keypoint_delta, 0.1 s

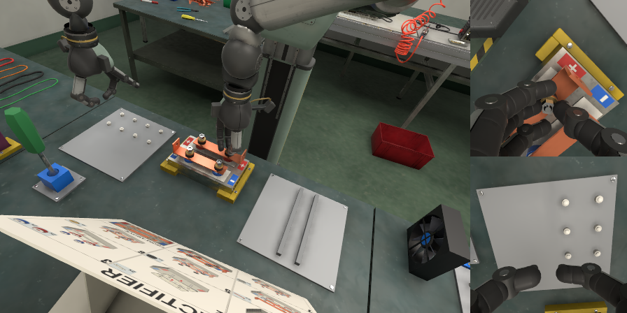R -298 390 534, 0 100 -1, 45 1 89, 13, tips 0 -16 129, 23 102 129, 0 14 130, -23 101 130. L 40 430 448, 1 100 -1, 23 -2 -97, 10, tips 0 14 144, 23 -2 144, 0 -14 147, -23 -3 144. Base. Camera 517, 9 72 69, 99 -12 0

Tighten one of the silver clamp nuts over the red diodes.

R500500501502500503498500495t500501499i500500500m500500500r500501499 L500500503487500508511500489t500490496i500500500m500508497r500500500 B500500500
